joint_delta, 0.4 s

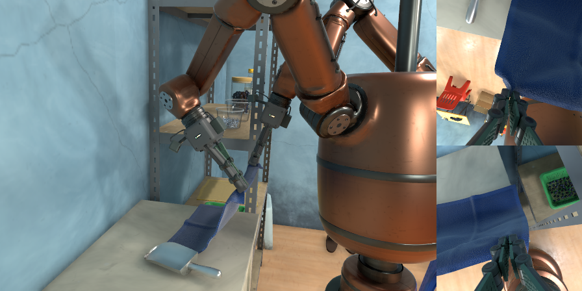R joints 153 7 -95 117 104 -39 -84, 285 284 1001, 24 21 -95, 66 -75 0, 4. L joints 33 142 -56 136 148 -80 35, 133 451 1002, -47 -42 -78, 66 -75 0, 4. Torso joints 353. Camera -505 946 1296, 81 -54 -24, -55 -84 4

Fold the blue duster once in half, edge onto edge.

R495481481486476514511502 L490468504478485503507502
